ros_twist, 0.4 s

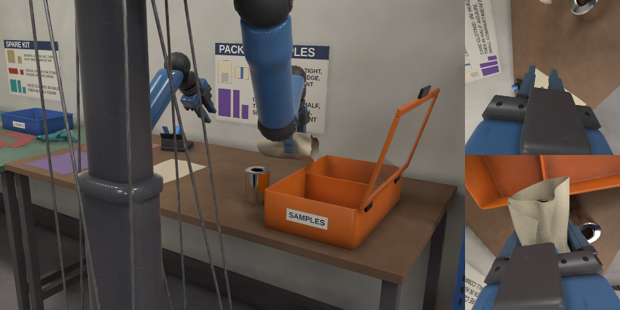R 611 -41 181, 12 -1 -99, -99 0 -12, 82. L 449 192 282, 67 0 -74, -74 0 -67, 30. Base. Camera -749 -691 560, 80 53 -27, 55 -83 0

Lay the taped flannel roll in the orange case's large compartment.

right_twist: {linear: {x: 0.000, y: 0.000, z: 0.000}, angular: {x: 0.00, y: 0.00, z: 0.00}}
right_gripper: {position: 0.072}
left_twist: {linear: {x: 0.000, y: 0.000, z: 0.000}, angular: {x: 0.00, y: 0.00, z: 0.00}}
left_gripper: {position: 0.030}
cmd_vel: {linear: {x: -0.010, y: -0.030}, angular: {z: 0.000}}
